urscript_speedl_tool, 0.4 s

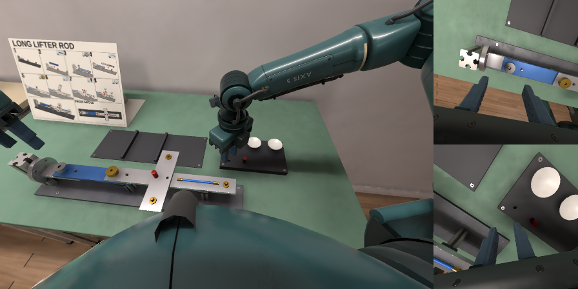R 36 393 292, -1 100 0, 72 0 69, 26. L -429 279 240, 0 100 0, 100 0 -7, 57. Base. Head -10 50. Camera 485, 0 77 64, 100 0 0

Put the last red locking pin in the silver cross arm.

speedl(in_tool([-0.043, 0.114, 0.054, 0.00, 0.00, 0.00]), a=5) # right
rq_move(195) # right
speedl(in_tool([0.000, 0.000, 0.000, 0.00, 0.00, 0.00]), a=5) # left
rq_move(123) # left
set_base([0.000, 0.000, 0.000])
set_head([0.00, 0.00])
